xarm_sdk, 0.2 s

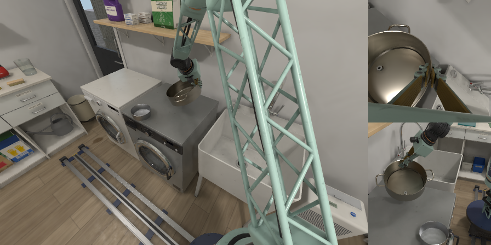R 968 -4 218, 48 -43 -77, -24 -90 36, 5. Base. Camera 62 201 742, 72 -8 -69, -11 -99 0
arm.set_servo_cartesian([968.0, -4.4, 218.3, 154.9, -32.3, -1.1])
arm.set_gripper_position(25)
base.move(0.0, 0.0, 0.0)

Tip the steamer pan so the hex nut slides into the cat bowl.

arm.set_servo_cartesian([978.0, 42.2, 244.5, 148.0, -31.1, 8.3])
arm.set_gripper_position(0)
base.move(0.1, 0.2, 0.0)
